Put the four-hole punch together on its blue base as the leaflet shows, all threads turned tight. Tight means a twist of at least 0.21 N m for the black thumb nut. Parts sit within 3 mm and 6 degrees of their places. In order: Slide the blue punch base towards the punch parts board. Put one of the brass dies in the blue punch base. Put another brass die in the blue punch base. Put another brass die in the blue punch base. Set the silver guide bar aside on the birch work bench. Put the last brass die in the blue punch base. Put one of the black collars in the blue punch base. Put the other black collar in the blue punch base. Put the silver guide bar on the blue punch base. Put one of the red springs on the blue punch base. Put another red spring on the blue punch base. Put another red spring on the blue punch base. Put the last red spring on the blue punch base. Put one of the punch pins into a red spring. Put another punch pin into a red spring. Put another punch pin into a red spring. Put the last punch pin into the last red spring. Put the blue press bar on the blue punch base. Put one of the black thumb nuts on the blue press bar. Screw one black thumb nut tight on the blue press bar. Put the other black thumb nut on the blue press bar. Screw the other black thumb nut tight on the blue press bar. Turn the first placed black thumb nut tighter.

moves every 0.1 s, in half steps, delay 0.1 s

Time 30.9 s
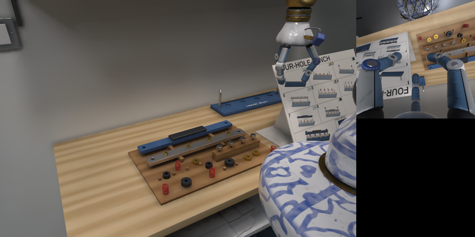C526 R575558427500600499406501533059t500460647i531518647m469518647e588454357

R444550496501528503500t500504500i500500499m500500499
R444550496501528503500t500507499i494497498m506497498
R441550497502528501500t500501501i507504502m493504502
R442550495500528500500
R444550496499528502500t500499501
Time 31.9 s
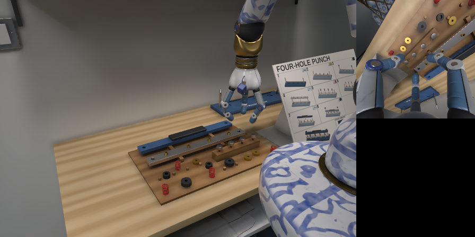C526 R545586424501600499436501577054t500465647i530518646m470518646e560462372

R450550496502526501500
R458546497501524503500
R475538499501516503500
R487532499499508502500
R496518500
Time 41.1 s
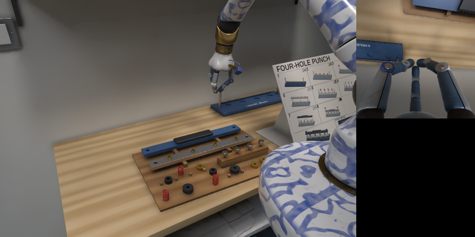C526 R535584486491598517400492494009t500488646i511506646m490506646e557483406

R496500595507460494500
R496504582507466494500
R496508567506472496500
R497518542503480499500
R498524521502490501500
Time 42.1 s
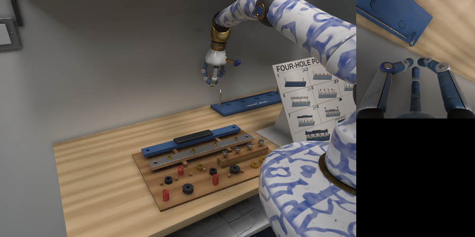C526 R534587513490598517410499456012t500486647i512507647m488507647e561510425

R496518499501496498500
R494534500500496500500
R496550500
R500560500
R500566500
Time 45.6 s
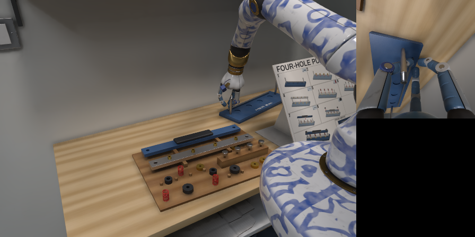C526 R550608501491598518459480589011t500487646i512507647m488507647e554505420

R428500469
R431500467
R435500469
R433500468
R433500468t500498500
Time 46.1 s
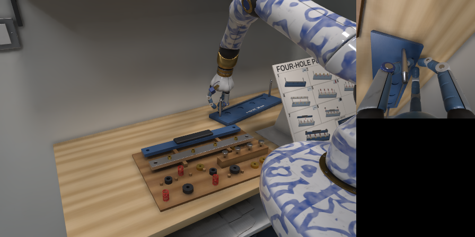C526 R538608496490598518457480588011t500487647i512507647m488507647e548503416

R433500468
R431500467
R435500469e459504473
R433500468
R433500468500504500500
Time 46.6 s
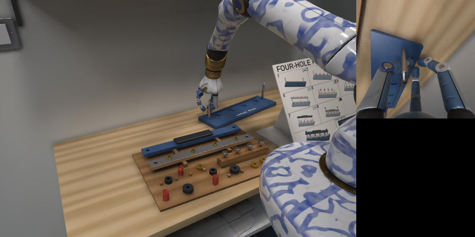C526 R526608491490598518457480588012t500486646i512507647m488507647e542503412

R433500468
R436500467
R434500466
R435502469
R433502468t500500501
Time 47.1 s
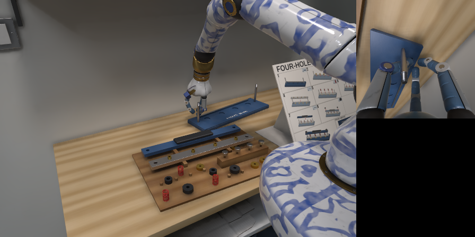C526 R515608485490598518458480588012t500485646i512507647m488507647e536503407

R434500466
R434500466
R434500466
R433500468
R431502467
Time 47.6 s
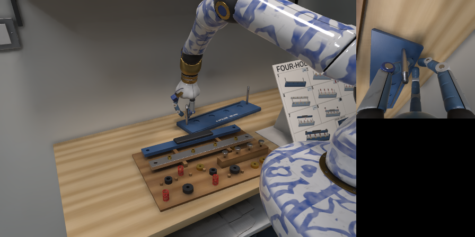C526 R503608480490598518458480588012t500486647i512507647m488507647e531505403

R433500468t500499499
R434500466
R432500465
R434500466
R436500467
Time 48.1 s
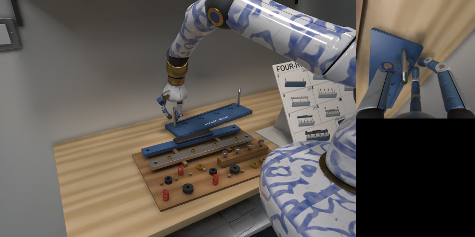C526 R492608475491598518458480588012t500486646i512507647m488507647e526507399

R434500466t500500501
R436500467e471522474
R434500466e471524474
R434500466
R434500466
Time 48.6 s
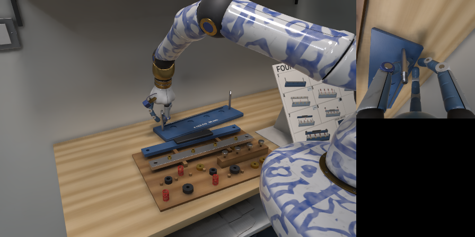C526 R480608470491598518458480588012t500486647i512507647m488507647e521511395

R434500466
R436500467
R452500475
R485500490500502500500
R516500504
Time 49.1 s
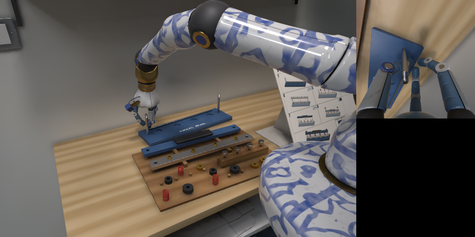C526 R468608464491598518458480589012t500486647i512507647m488507647e517516391

R519500507
R511500504
hold
hold
hold
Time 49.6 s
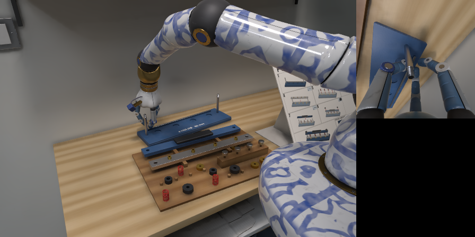C526 R470608464491598518459480589012t500486647i512507647m488507647e518514392

hold
R499498502
R501498503
hold
hold
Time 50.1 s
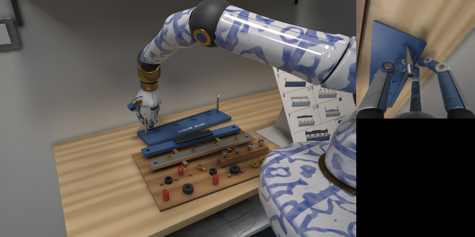C526 R470608465491598518459480589012t500486647i512507647m488507647e518515392

hold
R500486500
R500468500
R501440498
R501416498
R500404500
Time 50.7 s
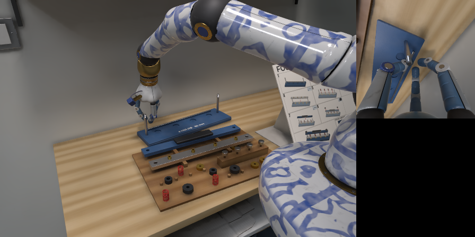C526 R471603465491598518459480589012t500486647i512507647m488507647e519510391

R500410500
R500446500
R500480500
hold
hold
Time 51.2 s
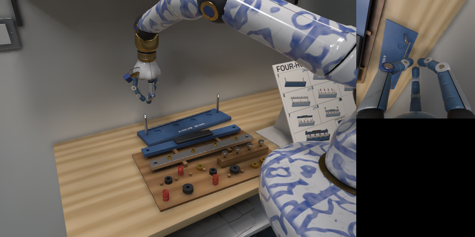C526 R470583465491598518459480589012t500486647i512507647m488507647e522503389

hold
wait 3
R498500499
Re495504496
hold
hold
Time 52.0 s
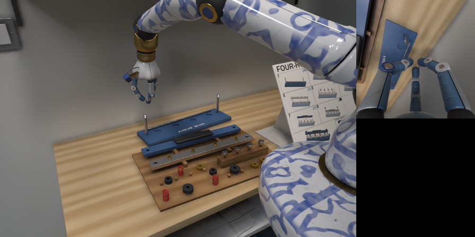C526 R470584465491598518459480589012t500486647i512507647m488507647e521503389

B499503500
B497510501
B495517502
R499500497 B494519502
B495515502
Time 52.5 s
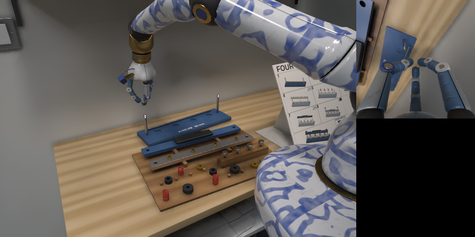C526 R467584461491598518459480589012t500486647i512507647m488507647e518503386

hold
hold
hold
hold
R511494494500492500500i501500500m499500500
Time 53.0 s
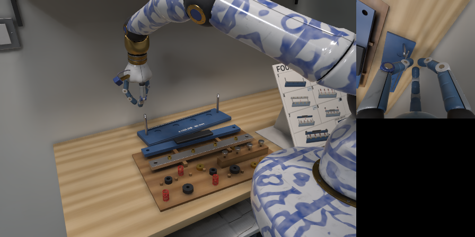C526 R464584458491598518458480589012t500486647i512507647m488507647e515503383

R527490487498482499500t500494500i506503500m494503500
R540490479498472499500t500490500i509505500m491505500
R552496471497464497500
R566500463497456497500
R577504457497450497500
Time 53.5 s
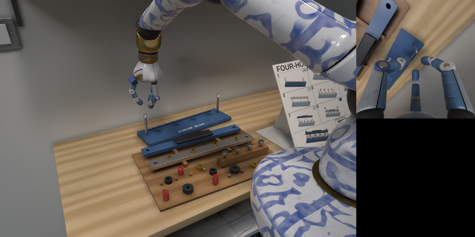C526 R473583453488598514438482576030t500477647i520511647m480511646e520493380

R585508454496444494500
R588510451497440492500
R589512449497438492500
R591514448497438492500
R591516449497438492500e546466497
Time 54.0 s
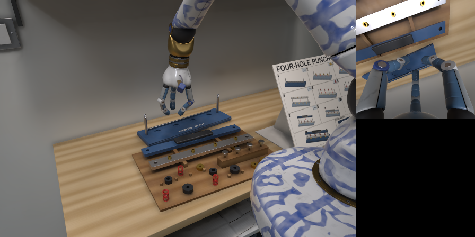C526 R497585439487599505407486533032t500476647i521512647m479512647e535477378

R591516450498438493500
R588518451498438493500
R590520451499438491500
R590522451499438491500
R589522449501438492500
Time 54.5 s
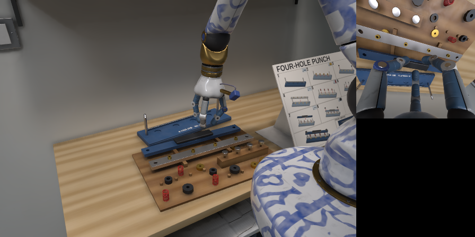C526 R521591425492600498403492475032t500476647i521512647m479512647e548468377

R589524449503438493500
R586526450503440493500
R583528453502442494500
R577530457502446494500
R561532464504452495500
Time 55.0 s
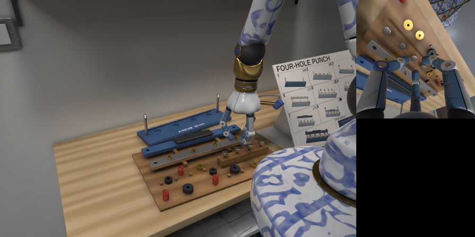C526 R545598412498600498432497427032t500476647i521512647m479512647e560464377

R548534471503460497500
R530534484501474498500
R514530492501486498500
R503518497
hold
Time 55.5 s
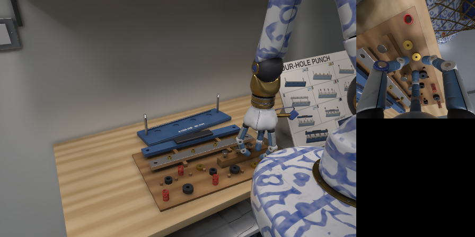C526 R554606407500600500454500411032t500476647i521512647m479512647e563466383

R500500500
hold
R500502500
R500512500
R499522497
R498528499
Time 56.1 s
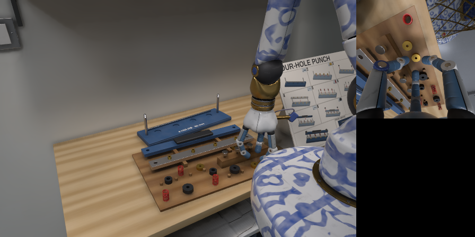C526 R554608406500600500454500411032t500476647i521512647m479512647e562467385

R500528500
R500522500
R500516500
R501508498
hold
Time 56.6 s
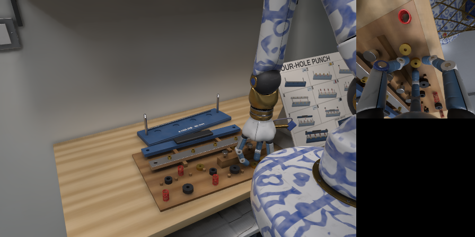C526 R554614406500600500454500411032t500476647i521512647m479512647e560472392

R500500500
Rt500504500i497499500m502499500
Rt500506500i496498500m504498500
Rt500506500i496498500m504498500
Rt500506500i496497500m504498500
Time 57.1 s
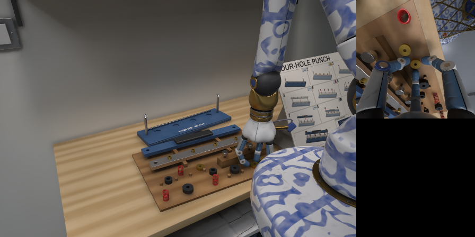C526 R554615406500600500454500411030t500478647i520511647m480512647e559472392

Rt500506500i496497500m504498500
Rt500504500i495497500m504498500
Rt500502499i498499499m501499499
Rt500511494i487493493m512493493
Rt500520489i477486484m523487485
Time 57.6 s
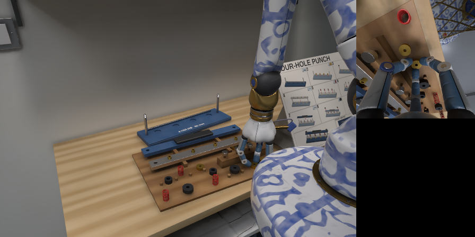C526 R554615406500600500454500411020t500484648i516509648m484509647e560472392

Rt500525484i470482477m529483478
Rt500524485i471483478m528484479
Rt500517489i475487482m525487483
Rt500518488i474487481m525486481
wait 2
R500492500
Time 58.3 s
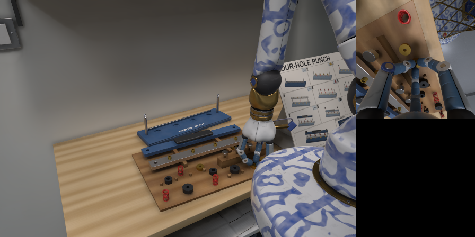C526 R554614406500600500454500411009t500490644i513505645m487507645e560472391

R499476502
R499456504t500513492i480490487m520489487
R497442507t500512493i481491488m518490489e510464442
R495432519t500513493i480490487m519489488
R489424534t500515491i477489485m521488486
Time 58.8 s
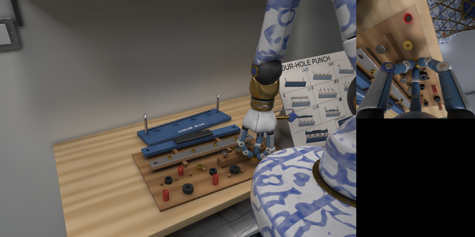C526 R553606407500600500453500411009t500490644i513505645m488507645e562466383

R485424554t500518489i474488482m524486483
R481428572t500519488i473488481m525486481
R477440586
R474454593
R474468599
